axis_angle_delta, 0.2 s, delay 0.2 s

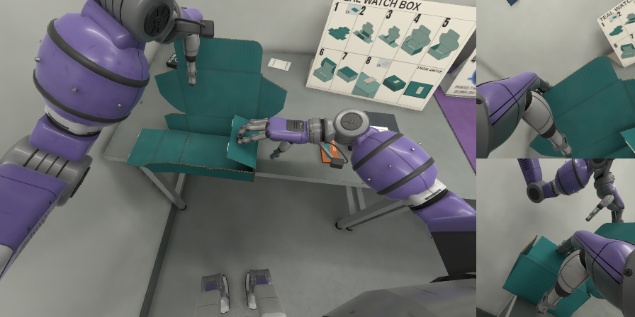R 388 -89 937, 13 55 -82, 19 80 57, 96, tips 15 -12 123, 21 104 125, 4 107 125, -13 107 121. L 525 40 1116, 21 -5 -98, -95 22 -21, 96, tips 11 12 123, 21 -106 124, 4 -108 125, -13 -107 121. Base. Head -6 60. Camera 103 -7 1388, 50 -5 -87, -10 -99 0

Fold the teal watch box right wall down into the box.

right position: 0.0 0.0 0.0; rotation: -0.88 0.42 -0.23 0.2; thumb: 0.0 0.0 0.1; index: 0.0 0.2 -0.1; middle: 0.0 -0.1 0.0; ring: 0.0 0.0 0.0
left position: -1.8 0.4 0.2; rotation: -0.10 -0.99 0.00 0.5; thumb: 0.0 0.0 0.0; index: 0.0 0.1 0.0; middle: 0.0 0.1 0.0; ring: 0.0 0.0 0.0
